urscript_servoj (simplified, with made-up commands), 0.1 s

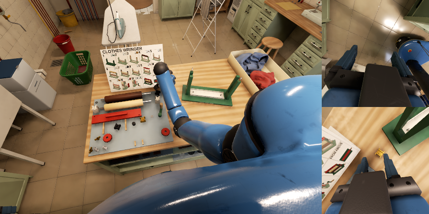R joints 4 27 85 -24 -93 47, 642 -349 957, 26 -43 -86, -84 -54 2, 44. L joints 62 26 71 0 -97 -62, 321 669 842, 0 0 -100, 0 -100 0, 94. Torso joints 706. Base. Head -25 57. Camera 94 -29 1619, 50 -23 -84, -42 -91 0
right: servoj([0.0734, 0.4689, 1.4914, -0.4267, -1.6271, 0.8276])
right: rq_move(136)
left: servoj([1.0818, 0.4606, 1.2394, -0.0002, -1.7002, -1.0818])
left: rq_move(0)
set_torso([0.706])
set_base([0.000, 0.000, 0.0000])
set_head([-0.4293, 0.9925])

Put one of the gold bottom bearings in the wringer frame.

right: servoj([0.0714, 0.5105, 1.3951, -0.4529, -1.6508, 0.9899])
set_base([0.000, 0.000, -0.0002])
